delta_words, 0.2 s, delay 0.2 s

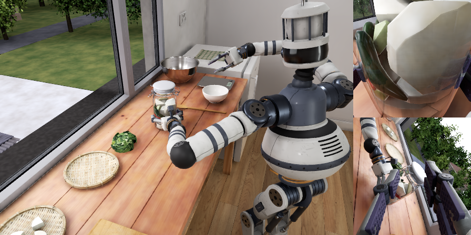R 174 460 1232, -80 14 -59, -46 -76 45, 38. L -70 689 1177, -28 18 94, 96 0 28, 117. Camera 1572, -1 52 86, 100 2 0

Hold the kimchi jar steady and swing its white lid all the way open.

R left 48 down 28 near 8 tipaway 17 cw 2 tipleft 10 L right 81 up 3 near 14 cw 18 close 10
